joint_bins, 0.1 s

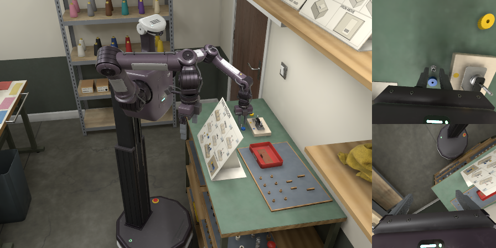R joints -1 146 17 104 -84 57 117, 396 -347 497, 0 0 -100, 0 100 0, 110. L joints 78 68 -109 77 -59 2 39, 444 478 33, 0 0 -100, 88 47 0, 26. Torso joints 845. Base. Camera 792 -1378 1238, -31 78 -55, 93 36 -1

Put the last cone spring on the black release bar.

128 128 128 128 128 128 128 255 125 126 128 126 131 128 128 61 128 128 128 128
